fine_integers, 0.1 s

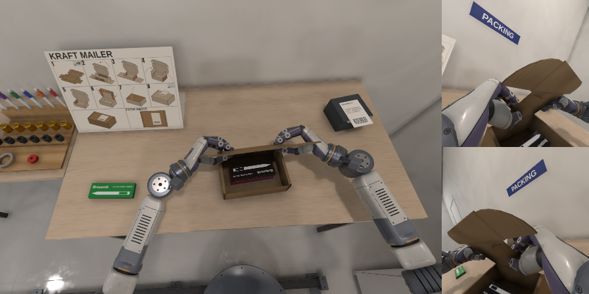R 558 -95 151, -2 95 -33, 88 17 44, 1, tips 14 34 124, 21 50 125, 4 50 124, -13 51 121, -28 50 110. L 549 58 144, 9 -94 -33, -90 7 -44, 1, tips 16 -34 123, 21 -50 125, 4 -51 124, -12 -50 121, -28 -49 109. Base. Camera 253 87 728, 47 -1 -88, -5 -100 -2
55832,-9462,15082,-10916,-18566,-13045,99,1431,3422,12381,2082,5000,12479,400,5042,12368,-1287,5147,12117,-2794,4978,10975,54904,5755,14402,12233,-18191,13652,138,1553,-3378,12318,2128,-4972,12501,443,-5060,12445,-1238,-4994,12114,-2761,-4912,10895,0,0,0

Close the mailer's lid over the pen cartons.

55194,-9506,14094,-10327,-19314,-13984,0,1187,4701,11956,1976,4312,12123,477,4506,12023,-1279,5095,12096,-2764,5019,10959,54167,5703,13510,11712,-19028,14550,0,1565,-4652,11987,2020,-4019,12083,462,-4627,12325,-1193,-4630,11938,-2759,-4954,10889,-2,-16,3
